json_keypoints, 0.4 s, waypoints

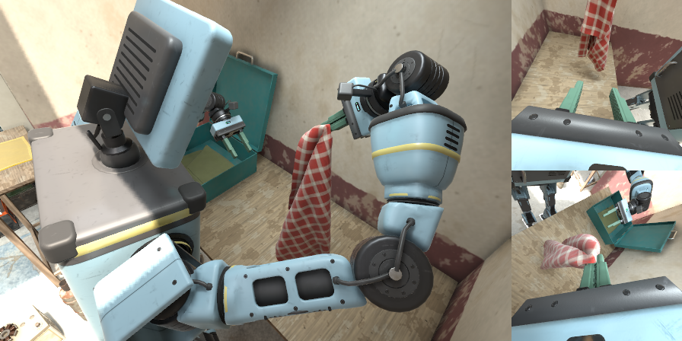R 432 -146 589, -12 65 -75, 18 76 62, 2. L 377 145 352, 4 -85 -53, -100 -5 0, 49. Base. Camera -10 -488 924, 43 61 -66, 83 -56 2
{"right": {"points": [446.1, -224.0, 679.8, 430.1, -154.8, 582.4, 434.2, -137.9, 596.3]}, "left": {"points": [371.8, 246.9, 415.7, 342.1, 143.6, 352.1, 411.5, 146.9, 352.2]}, "base": [0.0, 0.0, 0.000]}

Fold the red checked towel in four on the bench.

{"right": {"points": [446.2, -222.3, 679.7, 429.5, -153.0, 582.7, 436.2, -138.1, 594.2]}, "left": {"points": [371.9, 246.7, 415.7, 342.3, 143.4, 352.1, 411.6, 146.8, 352.2]}}
